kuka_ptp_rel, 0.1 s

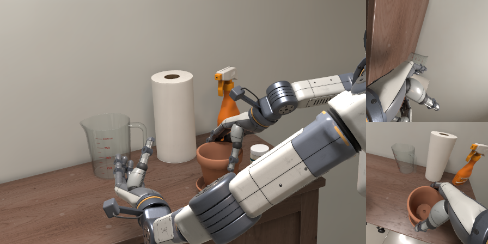R joints -6 55 -18 119 11 -62 102, 432 -280 893, 35 32 -88, 66 -75 -1, 96, tips 15 -8 123, 22 116 118, 4 110 125, -12 104 122, -28 103 103. L joints 54 20 -99 57 61 44 155, 550 -50 1003, 17 -76 62, -77 29 56, 96, tips 15 10 124, 21 -102 125, 4 -103 125, -12 -104 122, -28 -102 103. Torso joints 640. Camera 58 988 1534, 32 -87 -38, -94 -32 -5

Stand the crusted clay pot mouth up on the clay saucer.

R: PTP_REL {A1 -0.03, A2 0.06, A3 0.07, A4 0.12, A5 0.05, A6 -0.08, A7 0.01}
R: SET_thumb({thumb_x 1.1, thumb_y -8.7, thumb_z -1.0})
R: SET_index({index_x 1.5, index_y 8.8, index_z -3.6})
R: SET_middle({middle_x -1.1, middle_y 7.6, middle_z -1.5})
R: SET_ring({ring_x 0.0, ring_y 2.1, ring_z -0.5})
R: SET_little({little_x 0.0, little_y 1.0, little_z -0.5})
L: PTP_REL {A1 -0.01, A2 0.04, A3 0.01, A4 0.07, A5 0.01, A6 -0.01, A7 -0.04}
